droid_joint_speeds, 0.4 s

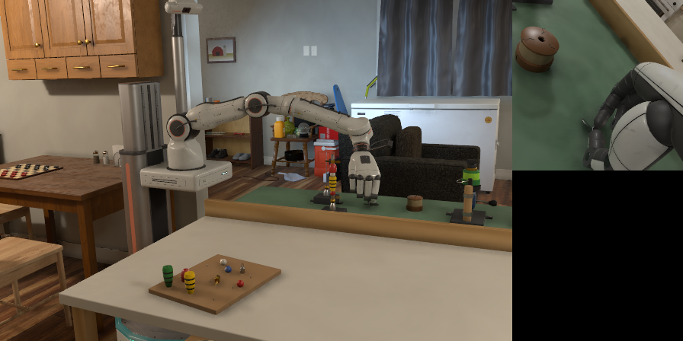R joints -9 69 40 -61 77 66, 873 1 5, -1 -1 -100, 44 -90 0, 0, tips 24 52 155, 26 80 157, 9 62 105, -14 57 94, -31 56 84. Torso joints 522. Base. Camera 1386 -1784 535, -47 86 -21, 88 47 -3

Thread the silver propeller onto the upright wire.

[0.00, 0.00, 0.00, 0.00, 0.00, 0.00, 1.00, 0.000, 0.006, -0.004, 0.001, -0.007, -0.003, 0.000, 0.000, -0.006, 0.000, 0.000, -0.005, 0.002, 0.000, -0.003, 0.000, 0.000, 0.000, 0.000]
